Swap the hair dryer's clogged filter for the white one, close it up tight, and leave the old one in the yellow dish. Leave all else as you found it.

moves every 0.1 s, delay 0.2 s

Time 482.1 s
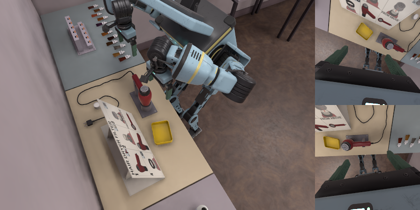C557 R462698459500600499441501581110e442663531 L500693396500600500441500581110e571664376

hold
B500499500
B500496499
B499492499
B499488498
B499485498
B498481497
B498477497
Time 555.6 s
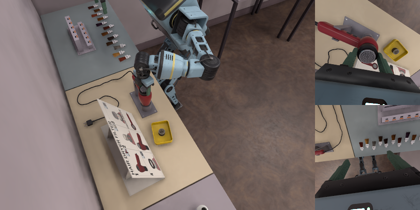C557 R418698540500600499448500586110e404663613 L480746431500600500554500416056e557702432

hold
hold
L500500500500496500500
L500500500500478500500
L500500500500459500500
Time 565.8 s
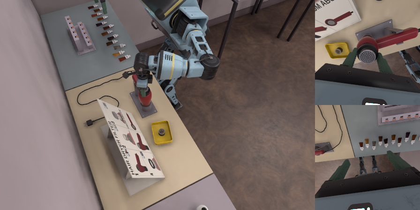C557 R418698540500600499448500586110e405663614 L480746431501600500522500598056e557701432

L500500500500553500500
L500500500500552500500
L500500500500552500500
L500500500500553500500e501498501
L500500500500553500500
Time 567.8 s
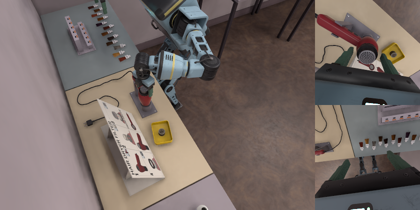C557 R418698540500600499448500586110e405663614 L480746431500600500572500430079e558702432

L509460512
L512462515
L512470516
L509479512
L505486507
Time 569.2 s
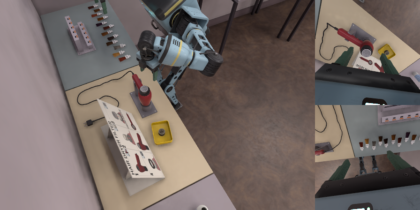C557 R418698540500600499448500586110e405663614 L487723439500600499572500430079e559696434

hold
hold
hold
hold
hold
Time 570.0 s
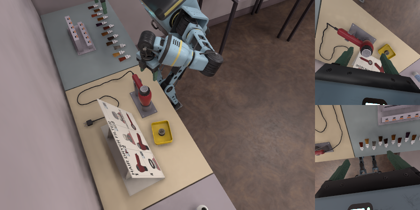C557 R418698540500600499448500586110e405663614 L487723439500600499572500430079e559696434

done
